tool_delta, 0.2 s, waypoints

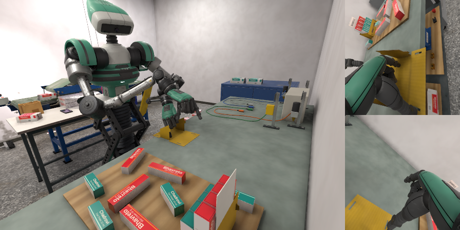R 57 257 684, 15 98 -15, 79 -21 -58, 72, tips 16 -12 123, 16 105 124, 6 44 74, -10 40 66, -22 39 60. L -22 366 791, 27 96 -3, 8 1 100, 74, tips 14 14 121, 15 -107 123, 6 -43 74, -10 -40 66, -21 -39 60. Base. Camera 376, -2 33 94, 100 5 0

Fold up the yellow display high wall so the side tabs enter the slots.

R498530522t500500500i500500500m500500500r500500500l500500500 L502502510497501500485t504494502i503515504m500500500r499500500l500500500 B500500500
